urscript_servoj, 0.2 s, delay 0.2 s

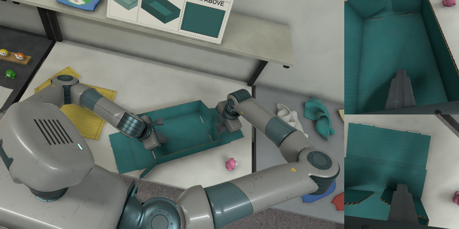R joints 107 60 -122 107 -87 71 -82, 559 -396 789, 1 0 -100, -80 -60 -1, 0. L joints 62 6 -85 124 -144 87 56, 443 -182 780, 35 -47 -81, -80 -60 0, 0. Torso joints 590. Base. Camera -39 -209 1745, 54 3 -84, 28 -95 14
servoj([1.8636, 1.0429, -2.1287, 1.8737, -1.5251, 1.2338, -1.4367]) # right
rq_move(255) # right
servoj([1.0859, 0.1107, -1.4858, 2.1654, -2.5072, 1.5104, 0.9856]) # left
rq_move(255) # left
set_torso([0.590])
set_base([0.000, 0.000, 0.0000])

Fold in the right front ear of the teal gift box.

servoj([1.8562, 1.0140, -2.1146, 1.9808, -1.5565, 1.2306, -1.2962]) # right
servoj([1.0831, 0.1108, -1.4922, 2.1547, -2.5092, 1.5098, 0.9822]) # left
set_base([0.000, 0.000, 0.0001])
